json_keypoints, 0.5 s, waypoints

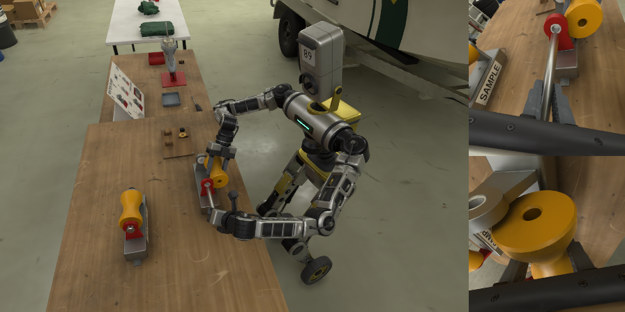R 482 -62 99, 46 33 -82, -89 20 -42, 52. L 581 131 118, 8 -84 -53, -83 23 -50, 15. Base. Camera 844 754 961, -36 -66 -65, -88 48 1
{"right": {"points": [426.2, -101.5, 197.9, 513.5, -69.4, 114.1, 450.2, -55.4, 84.0]}, "left": {"points": [571.2, 232.3, 181.7, 566.4, 135.5, 108.7, 596.0, 127.1, 126.5]}, "base": [0.0, 0.0, 0.000]}

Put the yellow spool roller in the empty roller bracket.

{"right": {"points": [430.4, -101.8, 200.8, 513.9, -69.1, 115.4, 459.6, -56.4, 89.3]}, "left": {"points": [569.7, 231.1, 182.6, 571.8, 132.3, 113.7, 588.5, 127.7, 123.7]}}
